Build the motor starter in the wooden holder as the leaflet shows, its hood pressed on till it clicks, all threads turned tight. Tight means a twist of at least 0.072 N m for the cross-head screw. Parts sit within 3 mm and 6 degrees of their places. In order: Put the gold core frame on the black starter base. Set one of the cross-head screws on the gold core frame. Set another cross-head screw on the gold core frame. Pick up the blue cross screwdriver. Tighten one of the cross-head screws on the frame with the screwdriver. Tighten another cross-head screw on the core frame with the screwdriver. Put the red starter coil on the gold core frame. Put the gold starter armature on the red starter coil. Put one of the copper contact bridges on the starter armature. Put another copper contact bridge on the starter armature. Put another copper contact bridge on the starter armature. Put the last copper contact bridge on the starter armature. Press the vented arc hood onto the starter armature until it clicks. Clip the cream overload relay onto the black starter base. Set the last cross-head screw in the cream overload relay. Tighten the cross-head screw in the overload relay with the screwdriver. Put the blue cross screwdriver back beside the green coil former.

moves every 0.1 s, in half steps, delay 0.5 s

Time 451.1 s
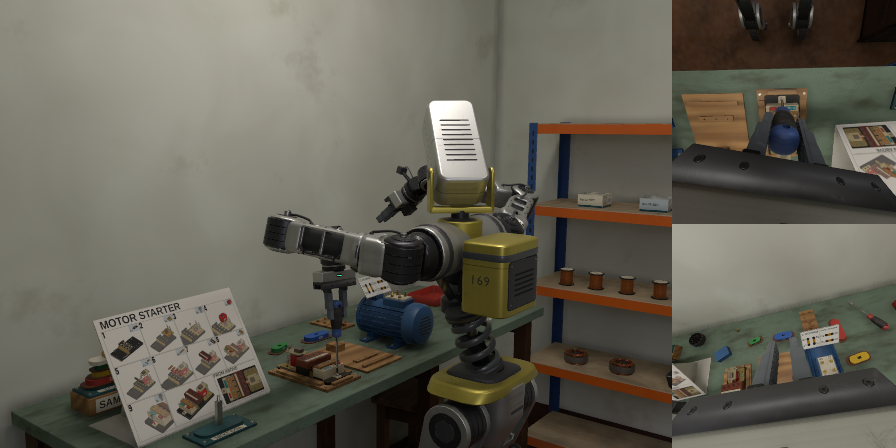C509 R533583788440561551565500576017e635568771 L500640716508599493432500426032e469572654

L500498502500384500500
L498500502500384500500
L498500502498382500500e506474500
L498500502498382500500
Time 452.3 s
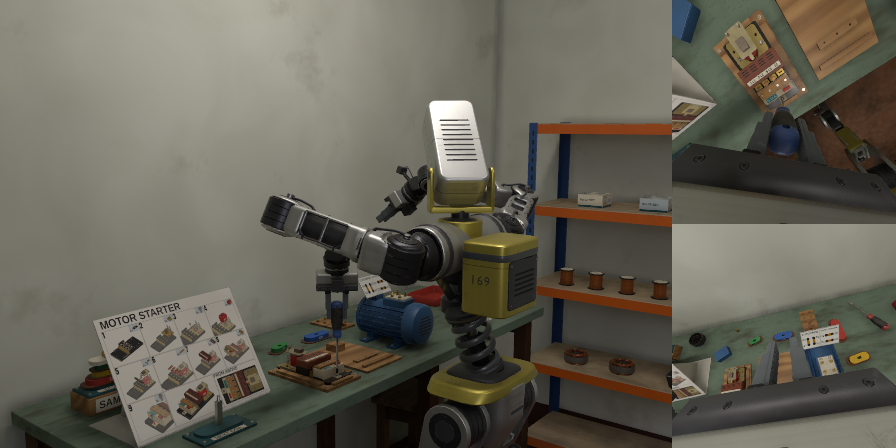C509 R533583788440561551565500576017e635568771 L499640717496599510593500536032e470560651

L500500498500390500500
L500508498500430500500
L500514500500480500500
L500510502500544500500
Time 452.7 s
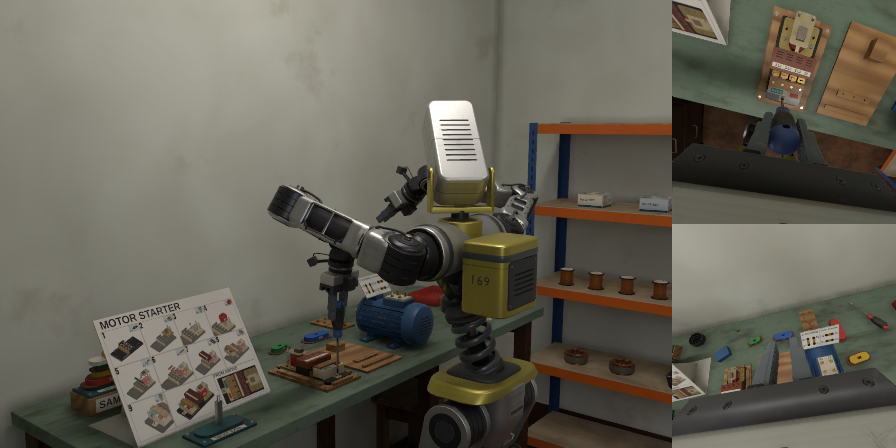C509 R533583788440561551565500576017e635568771 L499640717490599504543500590032e475556656

L500506502500592500500e487508487
L500506500500616500500
L502506500500620500500
L502506500500622500500
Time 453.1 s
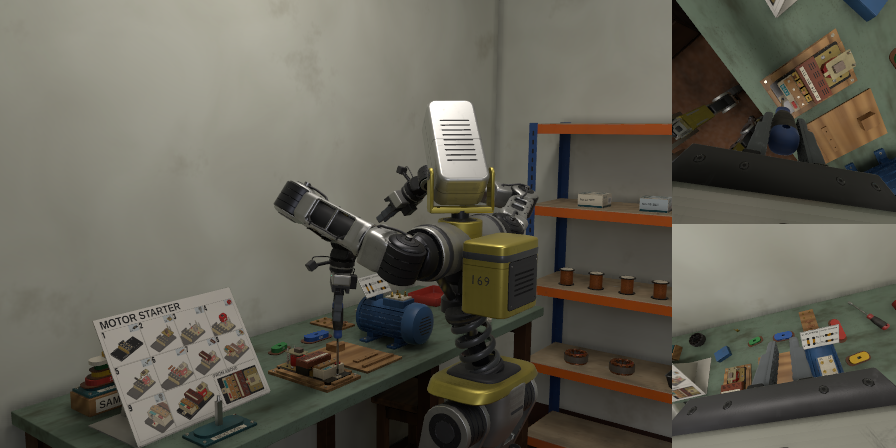C509 R533583788440561551565500576017e635568771 L499642716489599499494500600032e477555659

L502506500500622500500
L502506500500622500500e483522481
L502506500500620500500
L502506498498620500500
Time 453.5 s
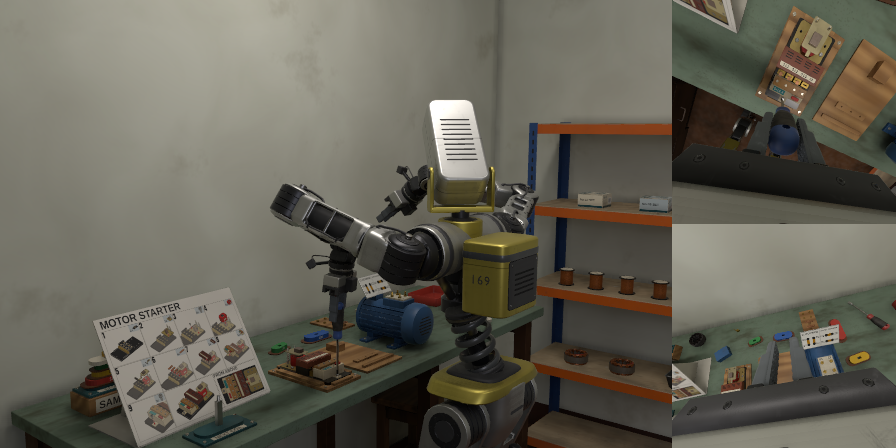C509 R533583788440561551565500576017e635568771 L499642717491599507563500578032e473557655

L500506498500622500500
L500506498500622498500
L500506496500622500500e494524500
L500506496500622500500
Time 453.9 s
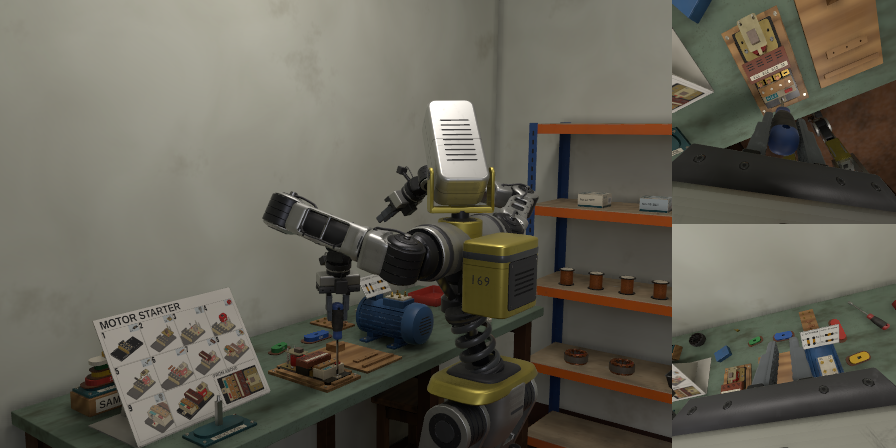C509 R533583788440561551565500576017e635568771 L500642717499599511600500502032e470561651

L500506496500620500500
L500506496500620500500
L498506496500622500500
L498506498500622500500e508512521
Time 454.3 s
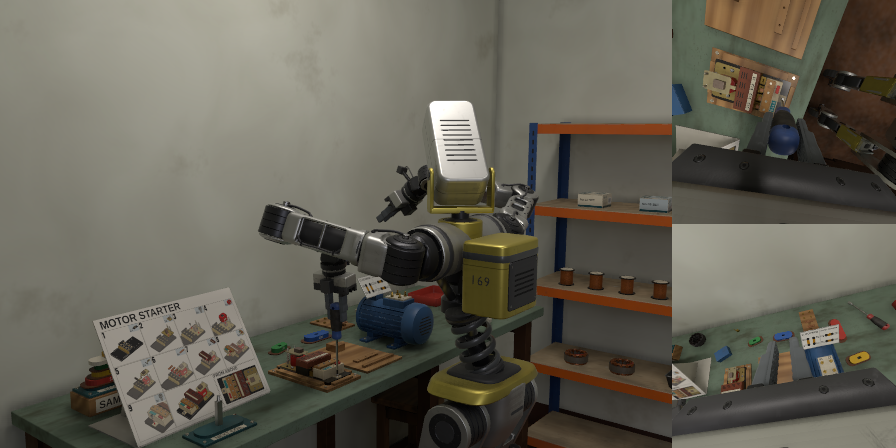C509 R533583788440561551565500576017e635568771 L500642717508599507566500425032e468567649

L498506498500622500500
L498506498500622500500
L498506498500622500500
L496506498500620500500
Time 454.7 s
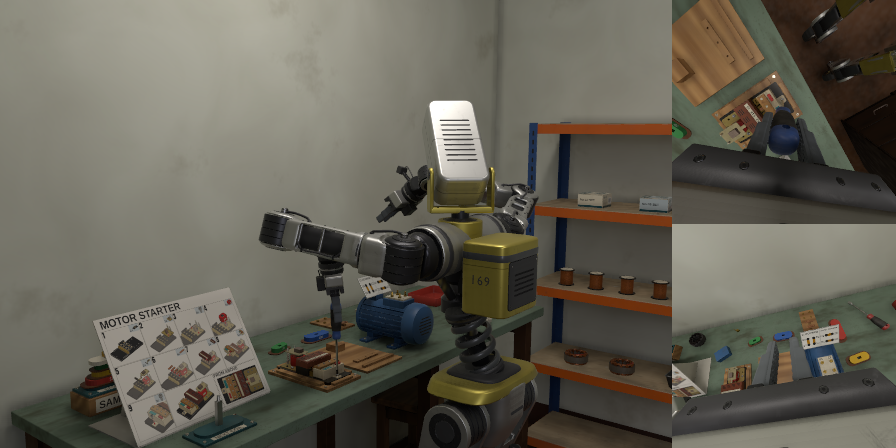C509 R533583788440561551565500576017e635568771 L500642716511599499486500401032e468571652

L496506498500612500500e507500513
L498506498500574500500
hold
hold
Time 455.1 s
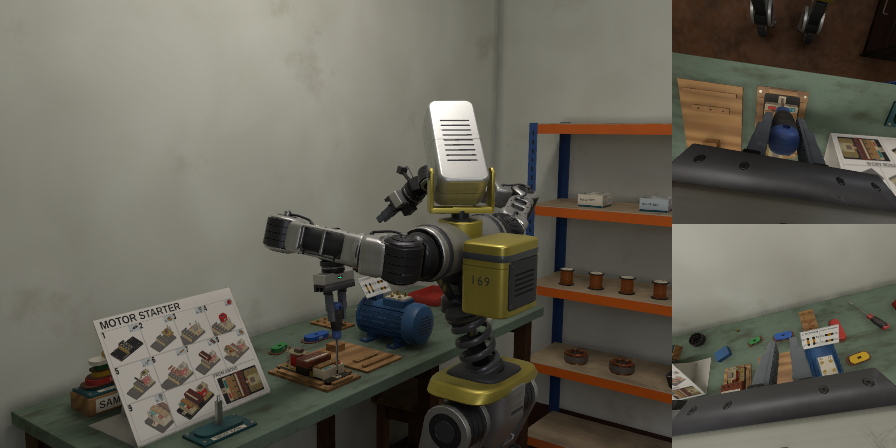C509 R533583788440561551565500576017e635568771 L500642716506599491415500447032e470573656

L498506500500502500500
hold
hold
L500498500500496500500
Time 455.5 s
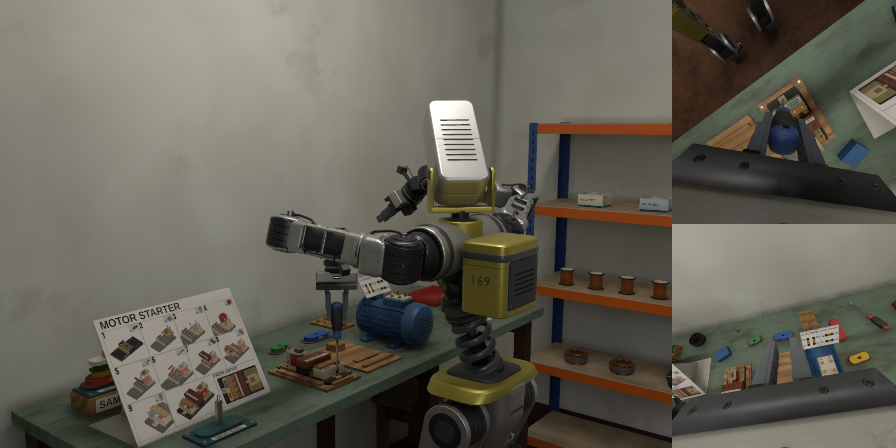C509 R533583788440561551565500576017e635568771 L500642716501599489400500498032e471573657

L500492500500482500500
L500490500500444500500
L502496500500406500500
L502500500500388500500
L502500500500384500500e491490481
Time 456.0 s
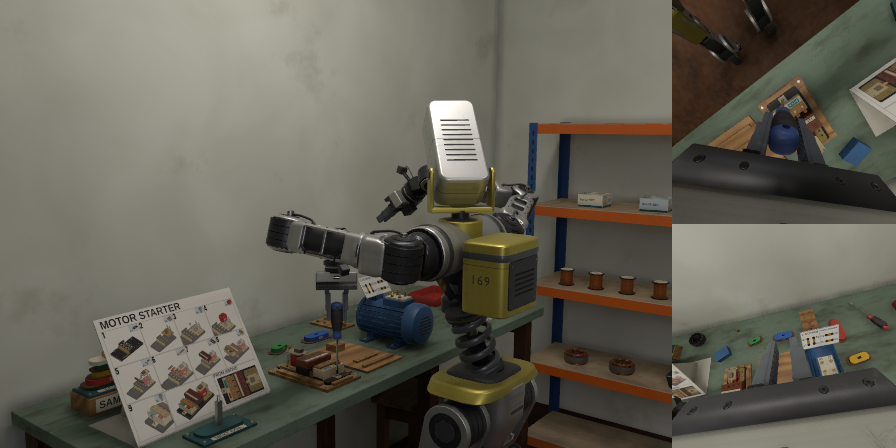C509 R533583788440561551565500576017e635568771 L500642716501599489400500497032e471573657

L502498502500382500500
L502498502500382500500
L502500502500382500500
L500500502500382500500e495482484
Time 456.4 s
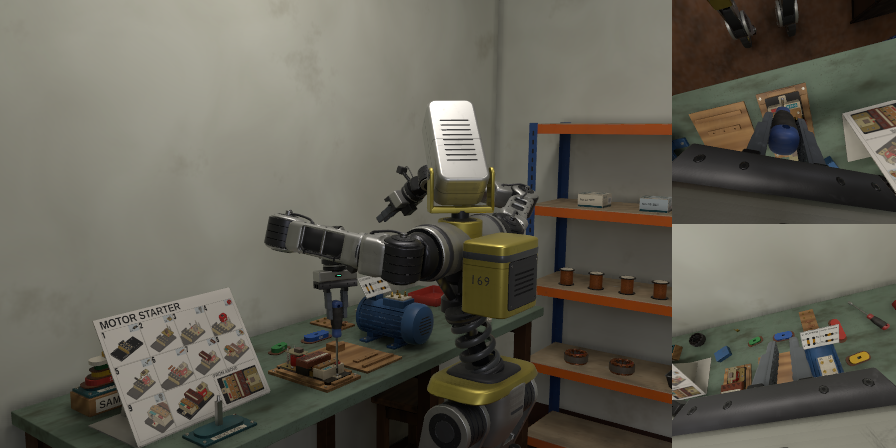C509 R533583788440561551565500576017e635568771 L500641716507599492425500434032e469572655

L500500502500382500500
L500500502500382500500
L498500502500382500500e502476494
L498498502500382500500
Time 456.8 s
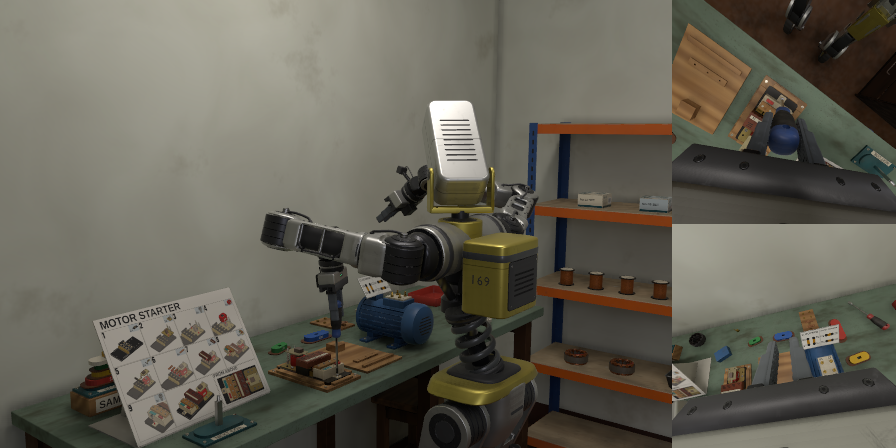C509 R533583788440561551565500576017e635568771 L500641716511599499490500400032e468570651

L498498502500384500500
L498500502500384500500e513474511
L498500500498382500500
L498500500500382500500
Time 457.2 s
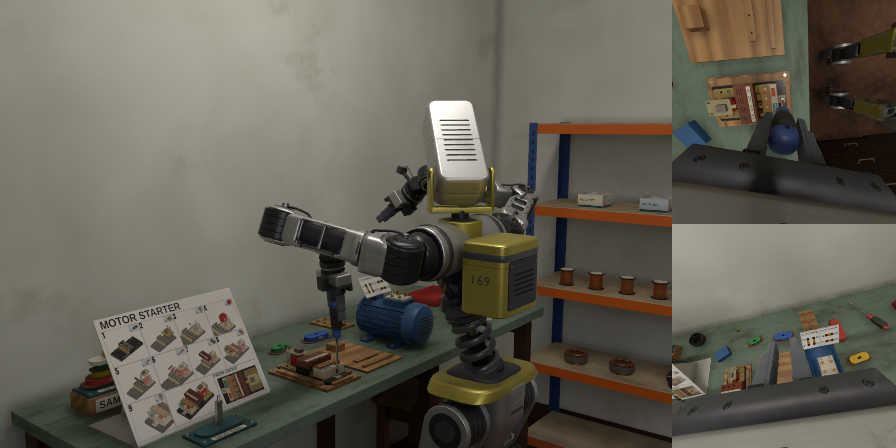C509 R533583788440561551565500576017e635568771 L500641717508599508569500428032e468566649

L498498500500382500500e519476520
L498498500500382500500
L498500500500382500500
L498500498500382500500e524478524
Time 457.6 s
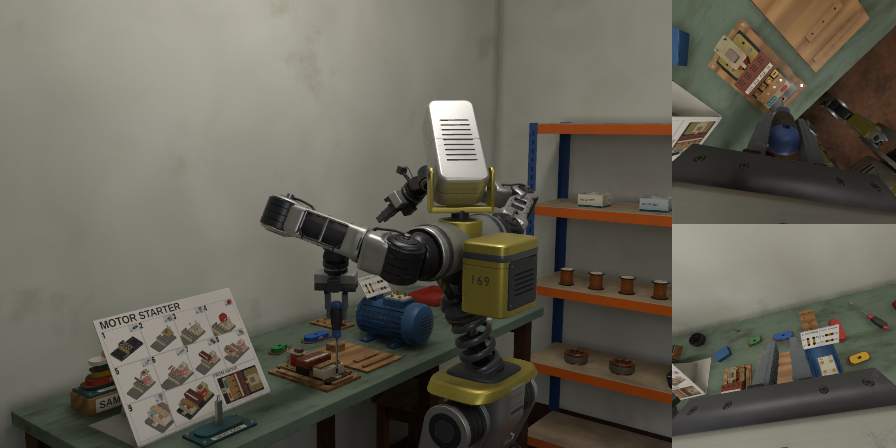C509 R533583788440562551565500576017e635568771 L500641717498599510599500515032e470560651

L500500496500382500500
L498500498500390500500
L500508498500430500500
L500512500500480500500
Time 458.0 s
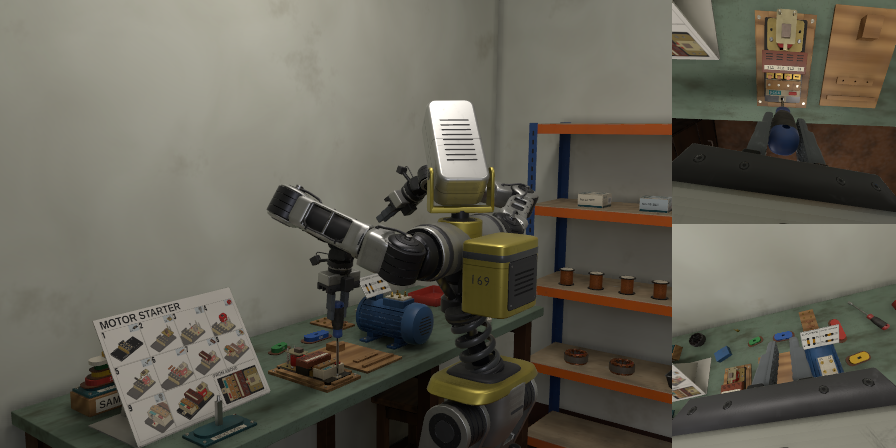C509 R533583788440561551565500576017e635568771 L499641717491599506553500585032e474556655

L500510500500544500500
L500506502500592500500
L500506502500616500500
L502506502500620498500e480518478
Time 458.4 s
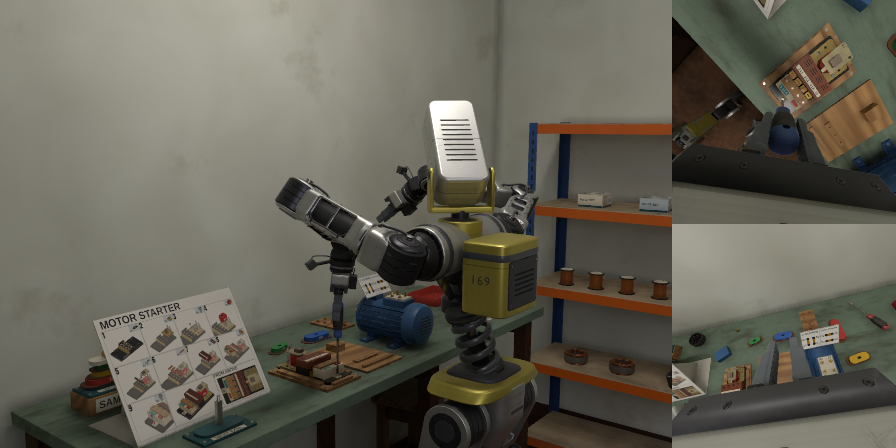C509 R533583788440561551565500576017e635568771 L499641716489599499494500600032e478553659

L502506500500622500500
L502506500500622500500
L502506500500622500500
L502506498500620500500
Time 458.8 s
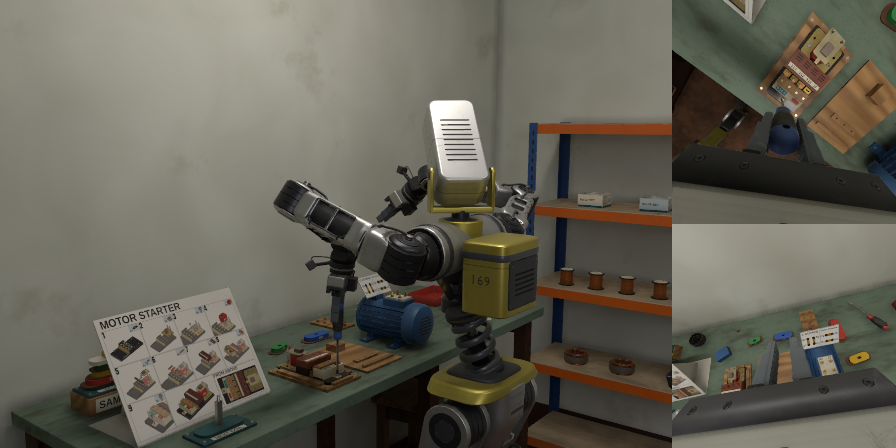C509 R533583788440561551565500576017e635568771 L499642717491599506554500584032e475555657

L502506498500620500500e485526487
L502506498498622500500
L500506498498622500500
L500506496500622500500
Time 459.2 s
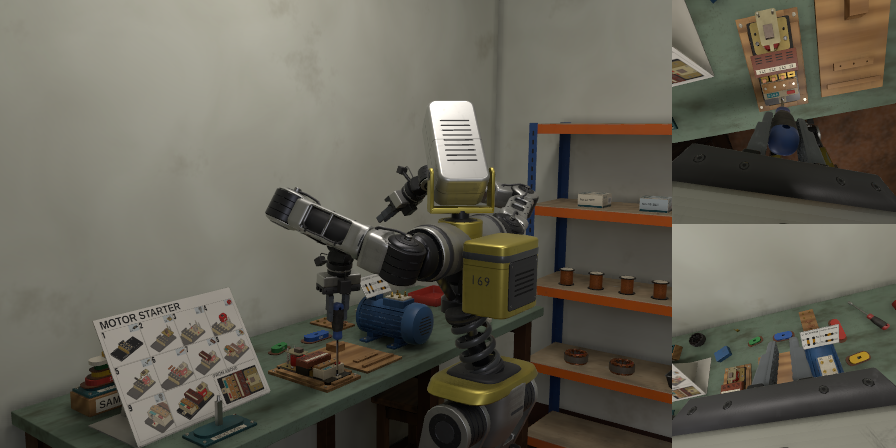C509 R533583788440561551565500576017e635568771 L500642717498599511599500513032e471559652

L500506496500622500500
L500506496500622500500e499520508
L498506496500622500500
L498506496500620500500
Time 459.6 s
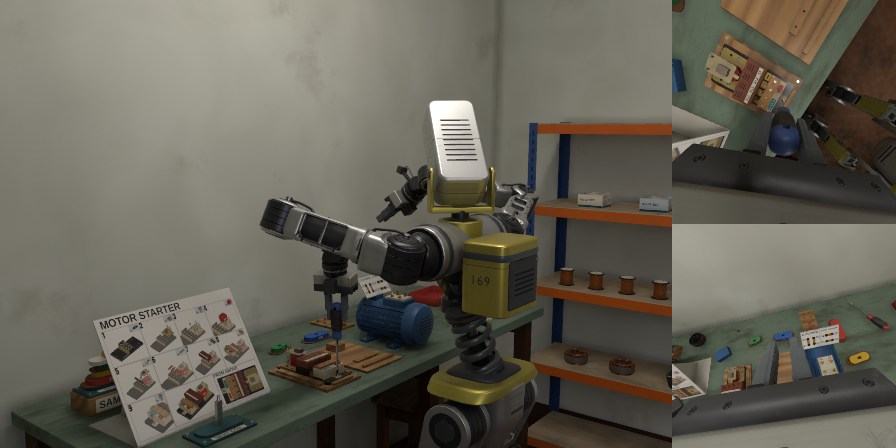C509 R533583788440561551565500576017e635568771 L500642717507599508574500433032e468565650

L498506496500620500500
L498506498500622502500
L498506498500622500500e509510519
L496506498500622500500
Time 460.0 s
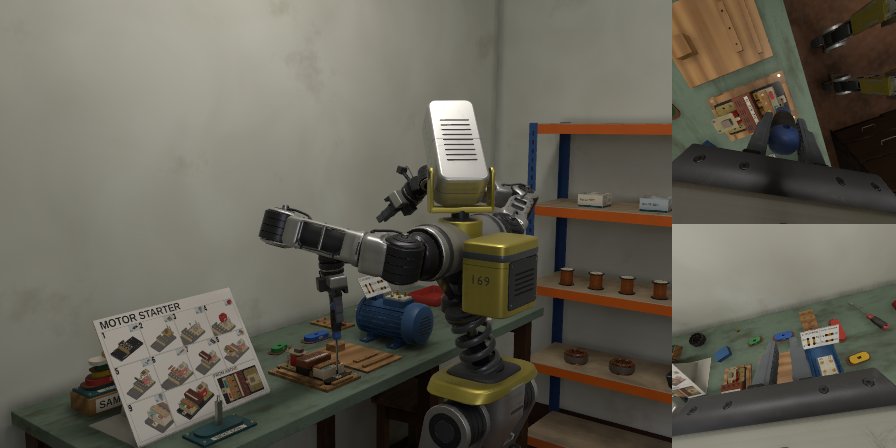C509 R533583788440561551565500576017e635568771 L500642716511599500496500400032e468569651

L496506498500622500500
L496506498500614500500
L498506500500572500500e504502506
L498506500500530500500
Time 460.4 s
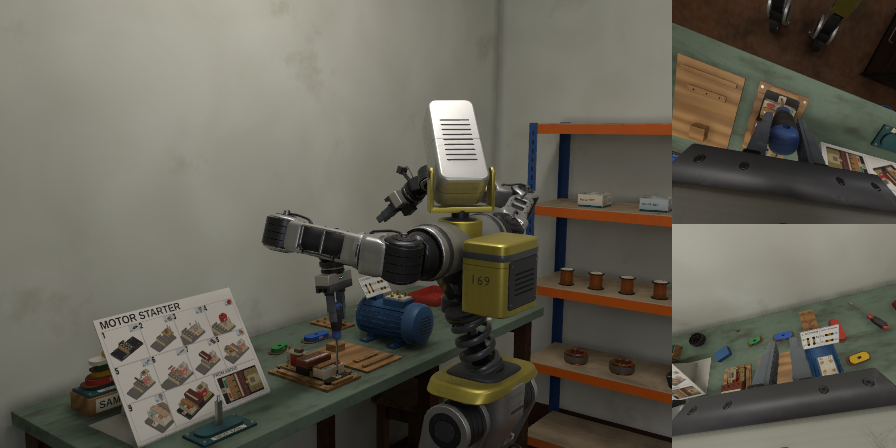C509 R533583788440561551565500576017e635568771 L500642716507599491421500438032e469572655

hold
hold
L500498500500494500500
L500492500500482500500
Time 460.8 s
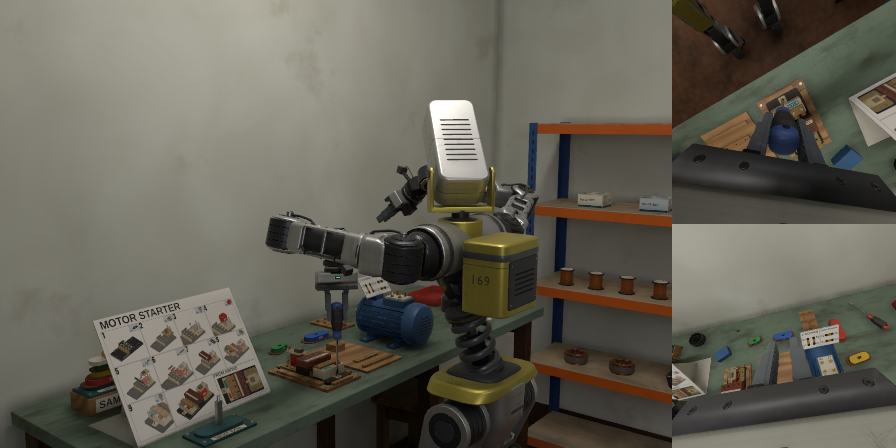C509 R533583788440561551565500576017e635568771 L500642716501599489400500497032e471573657

L500490500500446500500
L502494500500406500500e495490488
L502500500500386500500
L502500500500384500500
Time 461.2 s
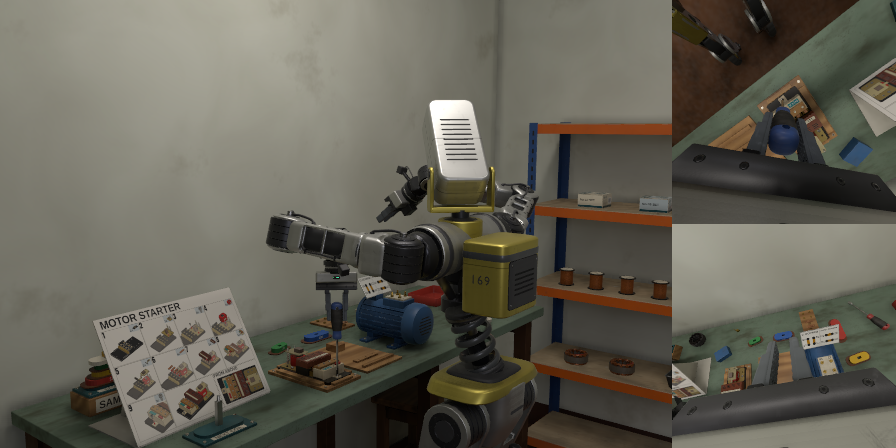C509 R533583788440561551565500576017e635568771 L500642716501599489400500497032e471573657

L502500500500384500500
L502500502500382500500
L500500502500382500500e495484486
L500498502500382500500
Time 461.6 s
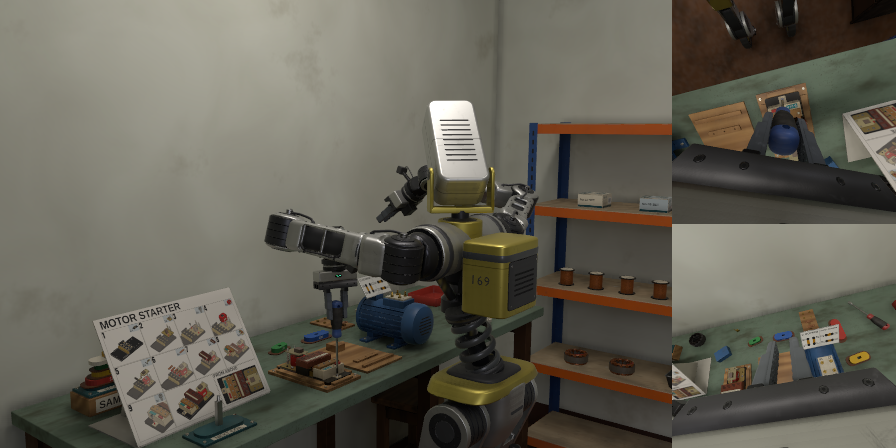C509 R533583788440561551565500576017e635568771 L500641716507599491418500442032e470571655

L500498502500382500500
L500500502498382500500e502476494
L498500502498382500500
L498498502500382500500
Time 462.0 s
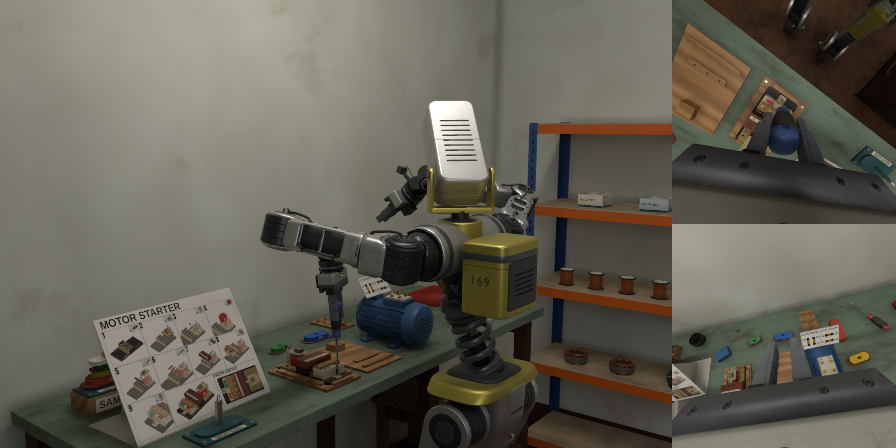C509 R533583788440561551565500576017e635568771 L500641716511599499490500400032e468570651

L498500502500382500500
L498500502500382500500
L498500502500382500500e519468516
L498498500498382500500
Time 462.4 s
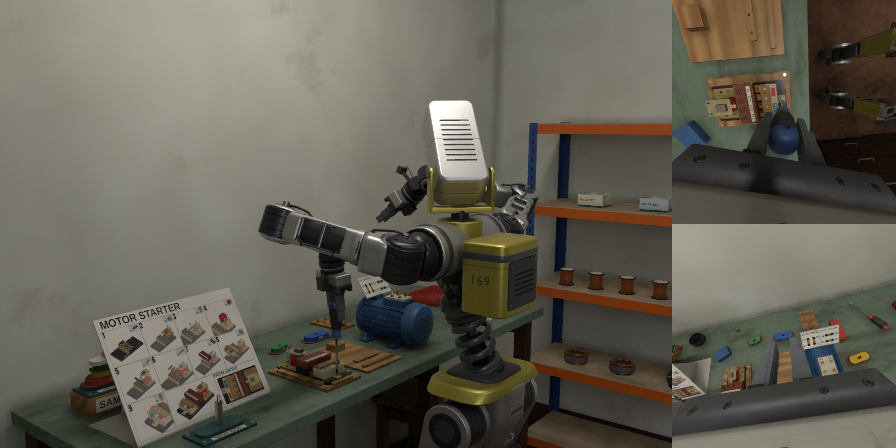C509 R533583788440561551565500576017e635568771 L500641717508599507569500428032e468565649

L498498498498382500500
L498500498500382502500
L498500498500382502500
L498500498500382500500e524478524
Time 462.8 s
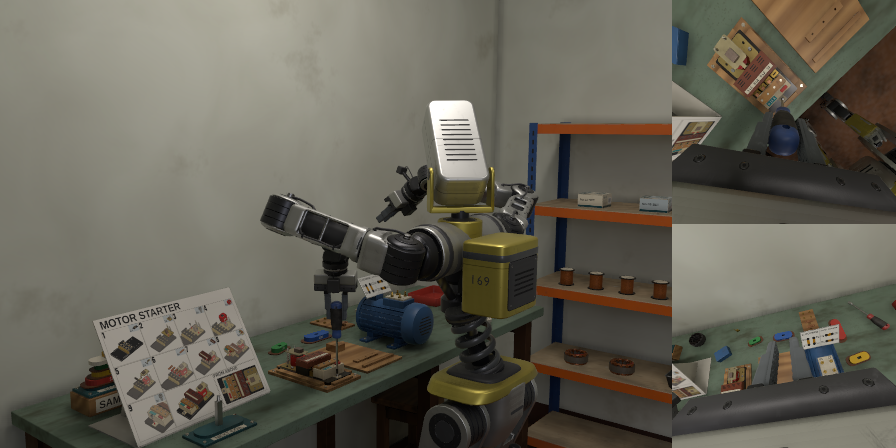C509 R533583788440562551565500576017e635568771 L499641717498599511599500516032e470559651

L500500500500382500500
L500500500500390500500
L500506498500430500500
L498512498500482500500
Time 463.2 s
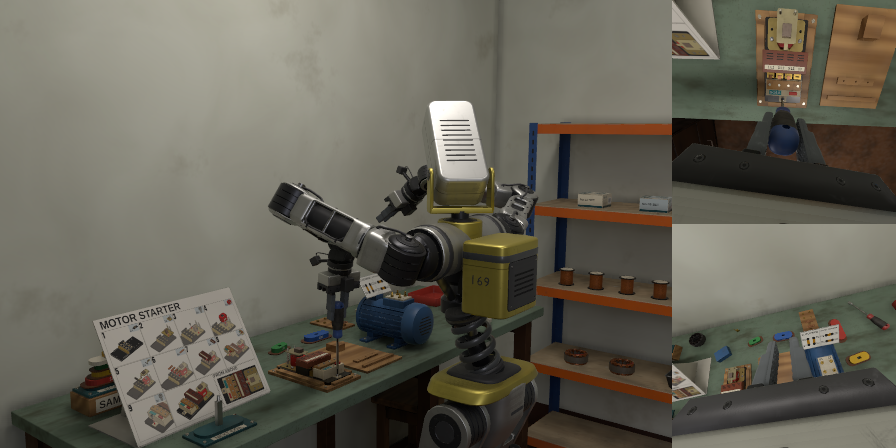C509 R533583788440561551565500576017e635568771 L499641717490599505552501585032e475554655

L500512500500544500500
L502506502500592500500
L502506502500616498500
L500506502500620498500e476518476
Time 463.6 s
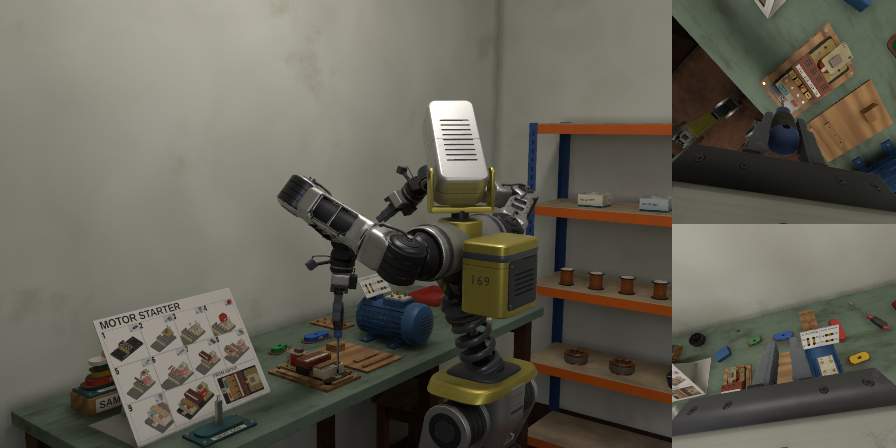C509 R533583788440561551565500576017e635568771 L499641716489599499493500600032e479551660

L502506500500622498500
L504506500500622500500
L504506498500622500500
L502506498500622500500
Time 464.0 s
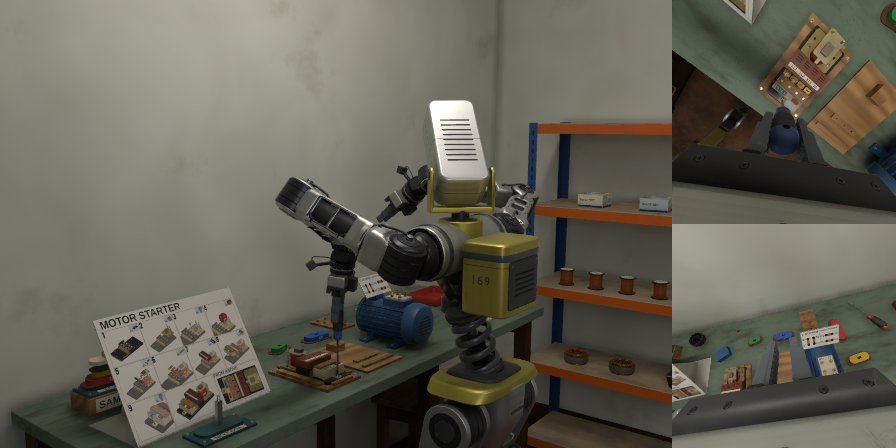C509 R533583788440561551565500576017e635568771 L499642717490599504544500590032e476554657

L502506498498622498500
L500506498498620500500e489528493
L500506496500620500500
L500506496500622500500
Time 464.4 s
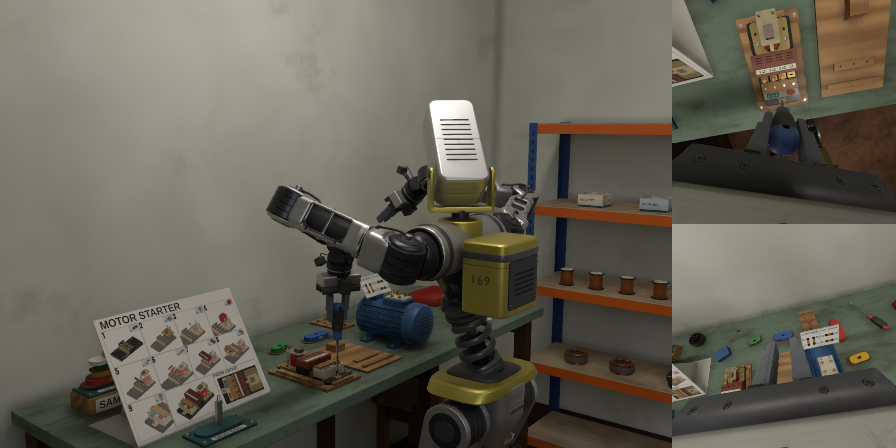C509 R533583788440561551565500576017e635568771 L500642717498599511599500513032e471558652

L500506496500622500500
L500506496500620500500
L500506496500620500500e503520514
L498506496500622502500
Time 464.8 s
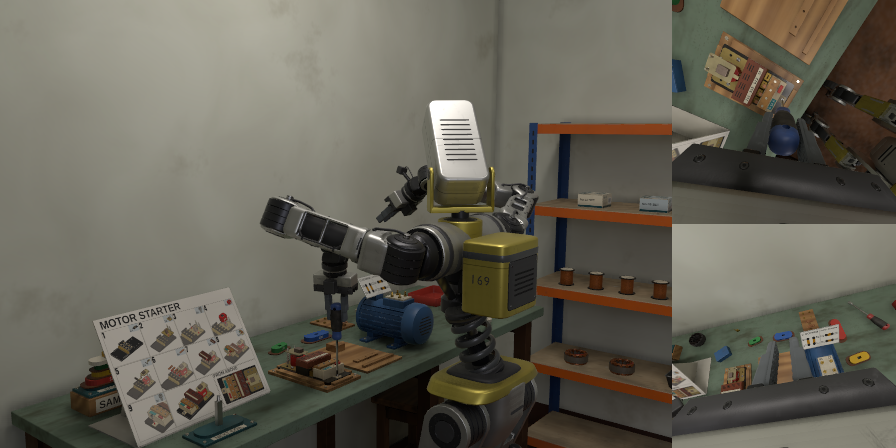C509 R533583788440561551565500576017e635568771 L500642717506599509581500441032e468564650

L498506496500622502500
L496506498500622500500
L496506498500622500500e509508519
L496506498500622500500
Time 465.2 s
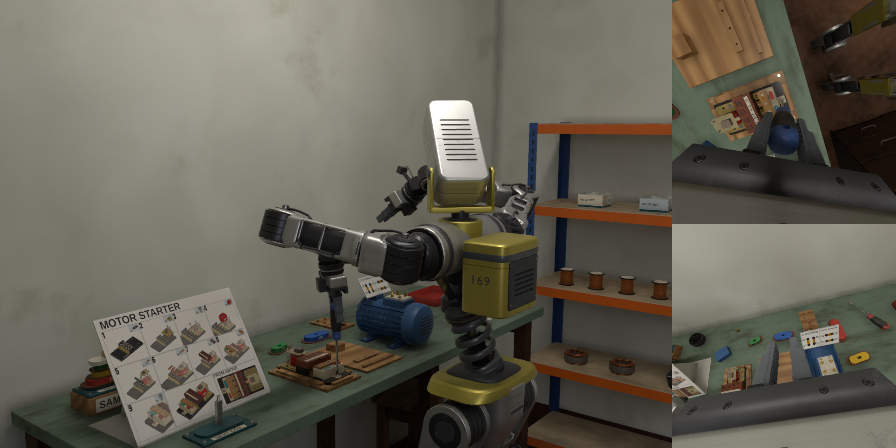C509 R533583788440561551565500576017e635568771 L500642716511599500497500400032e468569651

L496506498500620500500
L496506500500612500500
L498506500500574500500
hold
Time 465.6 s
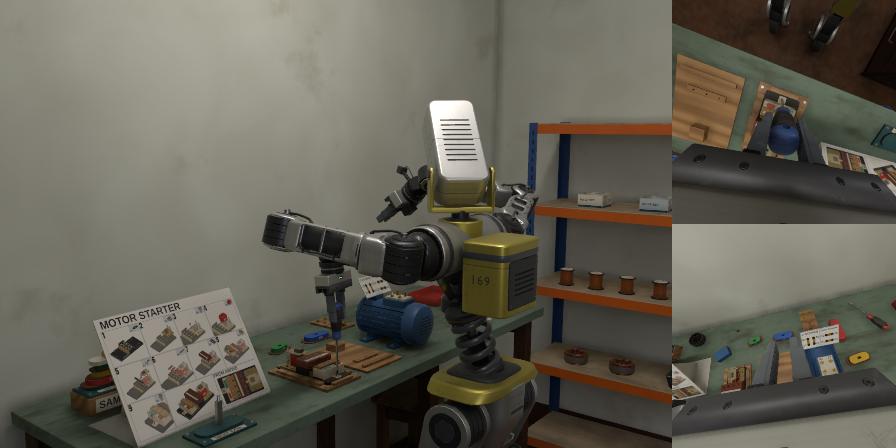C509 R533583788440561551565500576017e635568771 L500642716508599492428500430032e469572655

hold
hold
L500498500500496500500
L500492500500484500500
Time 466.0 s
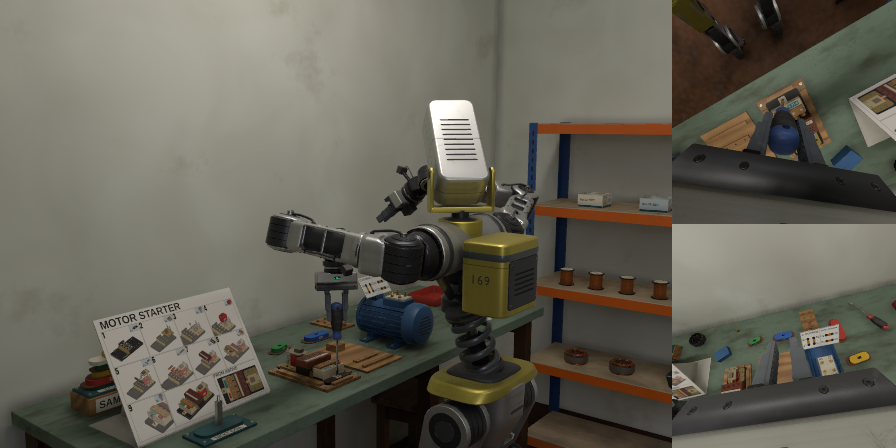C509 R533583788440561551565500576017e635568771 L500642716501599489400501498032e471573657

L500490500502446500500e497490492
L502494500502406500500e495488488
L502498500500386500500
L502500500498382500500
L502500502500382500500
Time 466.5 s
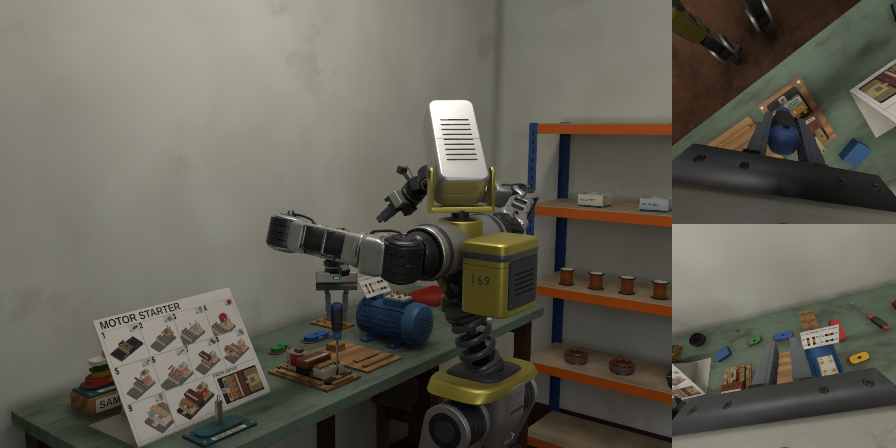C509 R533583788440562551565500576017e635568771 L500641716501599488400500493032e471572657

L500500502500382500500e493486483
L500500502500384500500
L500500502500384500500
L500500502500382500500
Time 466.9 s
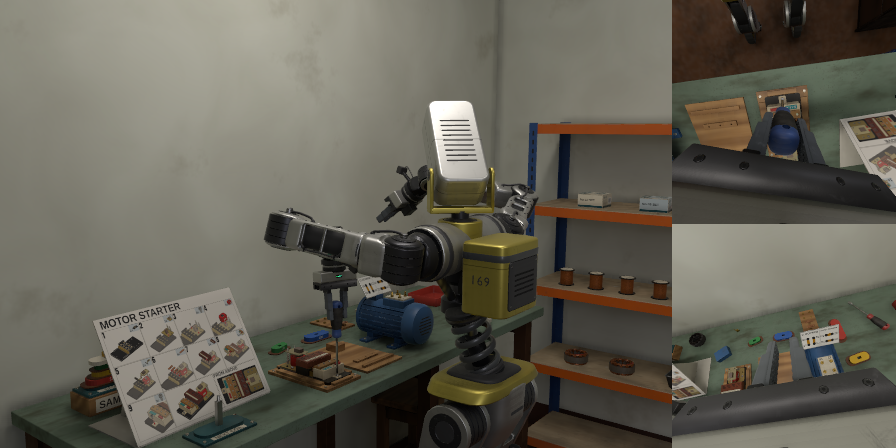C509 R533583788440561551565500576017e635568771 L500641716508599493432500426032e469571654

L500498502500382500500e503474492
L500498502500382500500
L500500502498382500500
L498500502498382500500
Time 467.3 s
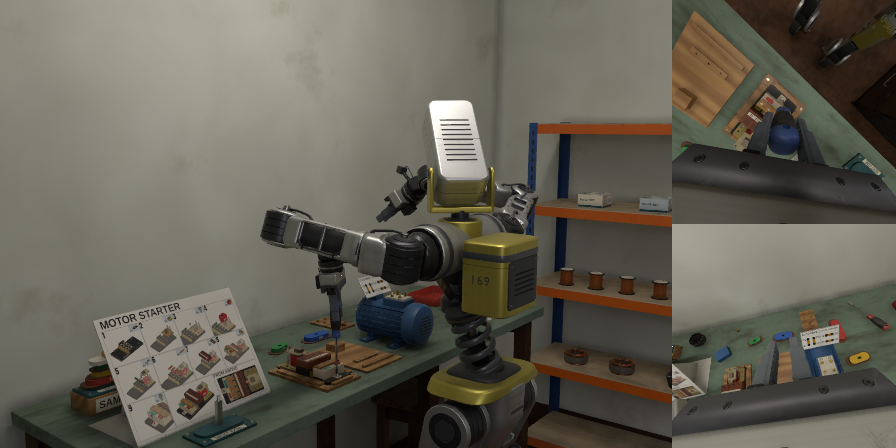C509 R533583788440561551565500576017e635568771 L500641716511599500501500400032e468568651

L498498502500382500500e515468511
L498500500500382500500
L498500500500382500500
L498500500500382500500
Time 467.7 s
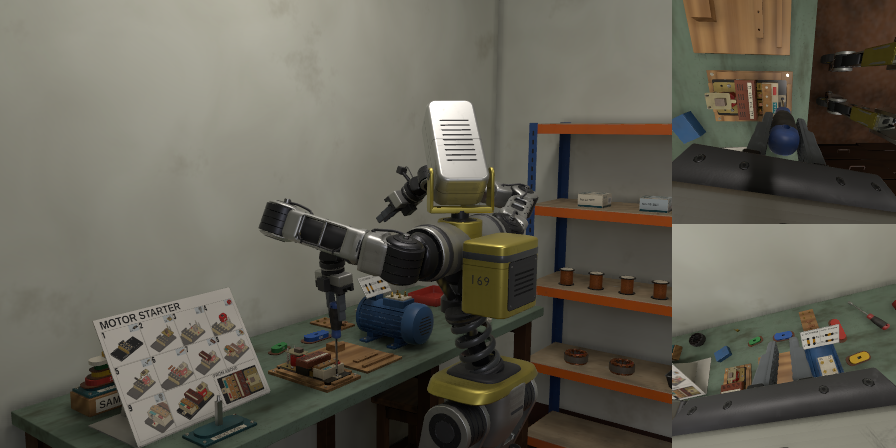C509 R533583788440561551565500576017e635568771 L500641717507599509576500435032e469563650

L498498500500382500500e526472524
L498500498500382500500
L498498498500382500500
L498500498498382500500
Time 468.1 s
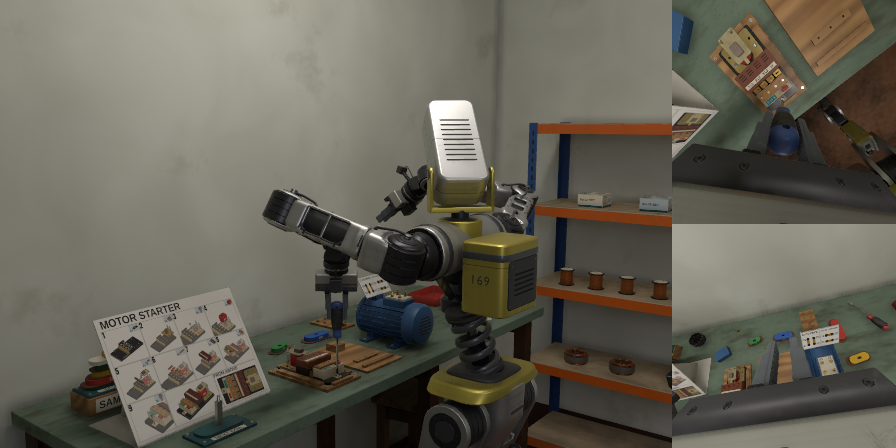C509 R533583788440561551565500576017e635568771 L500641717499599510599500516032e472557652

L498500498498390500500
L500508498500430500500
L500512500500482500500
L500510500500544500500e496504498
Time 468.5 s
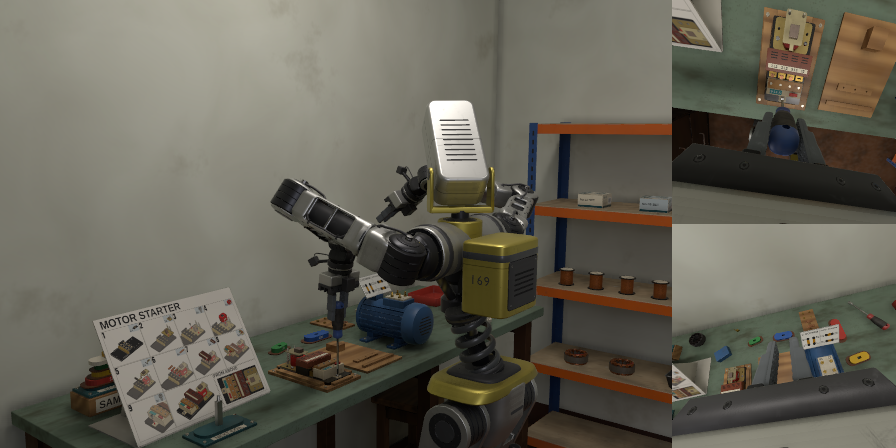C509 R533583788440561551565500576017e635568771 L499641717491599506553500585032e477552657

L500506502500592500500
L502506500500616500500
L502506500500620500500
L502506500500620498500
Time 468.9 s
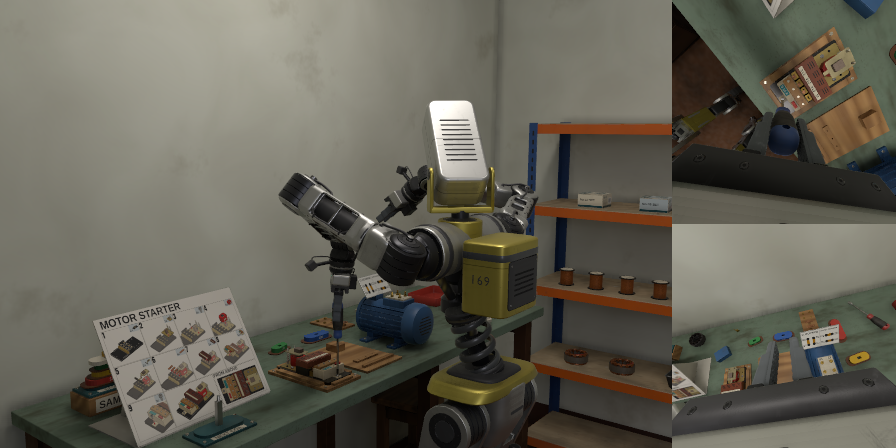C509 R533583788440561551565500576017e635568771 L499642716489599499494500600032e480551660

L500506500500622498500
L502506500500622500500e479524480
L502506500500622500500
L502506498500622500500
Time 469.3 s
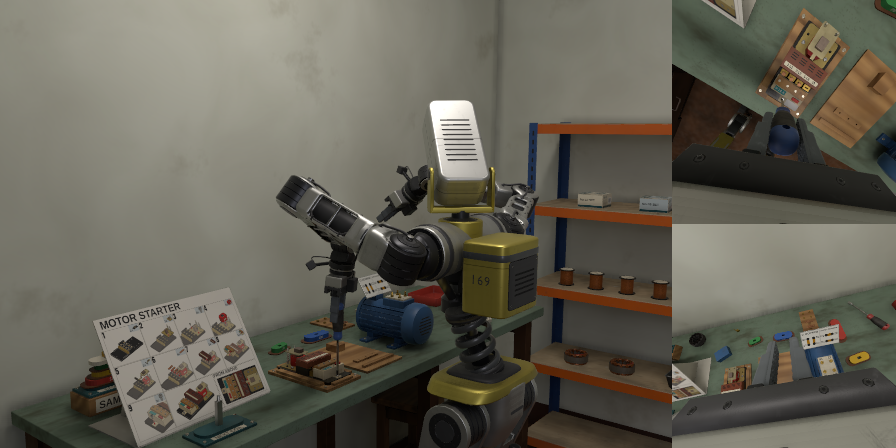C509 R533583788440561551565500576017e635568771 L499642717490599506554500584032e476553656

L502506498500620500500
L502506498500620500500
L500506496500622500500
L500506496500622500500e496524504
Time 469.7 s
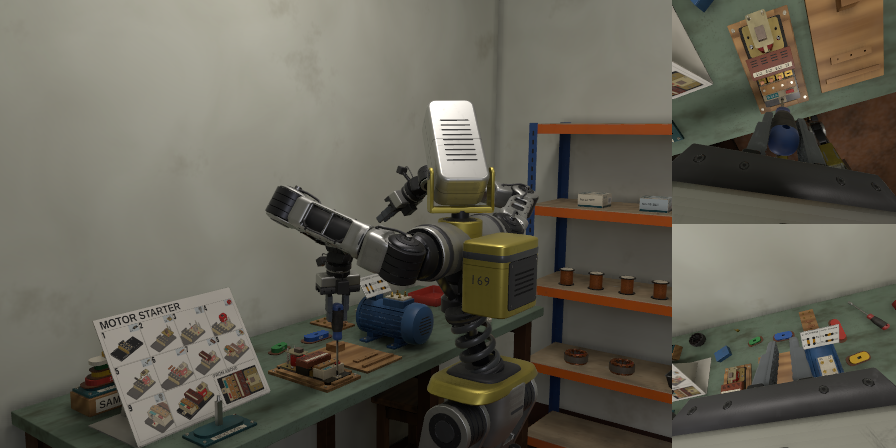C509 R533583788440561551565500576017e635568771 L500642717498599511599500513032e471558652

L500506496500622500500
L498506496500622500500
L498506496500622500500
L498506498500620500500
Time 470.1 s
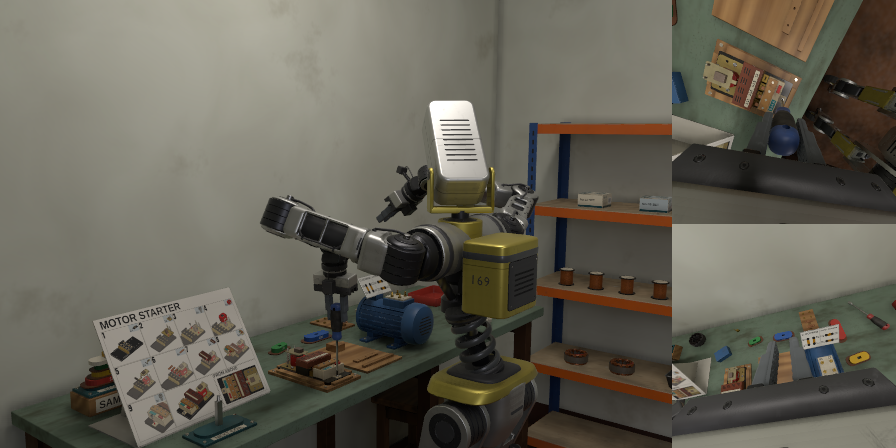C509 R533583788440561551565500576017e635568771 L500642717508599507566500425032e468565650

L498506498500620502500e509508519
L498506498500622500500
L496506498500622500500
L496506498500622500500
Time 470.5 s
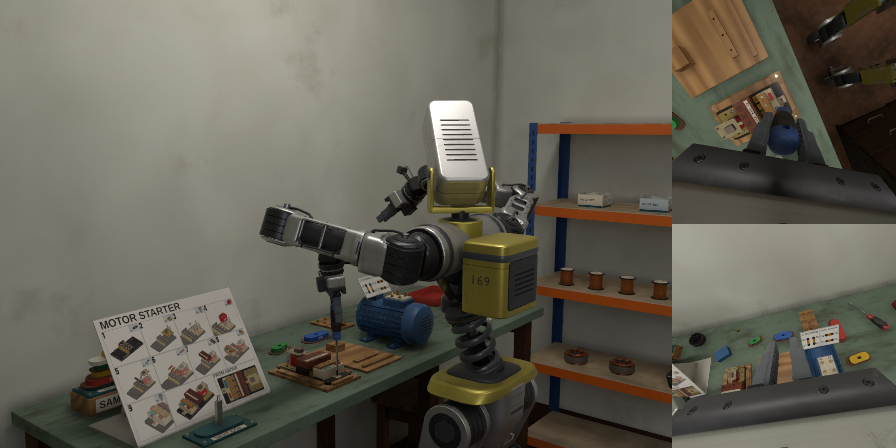C509 R533583788440561551565500576017e635568771 L500642716511599499485500401032e468569652

L496506498500614500500
L498506500500572500500
L498506500500528500500
hold
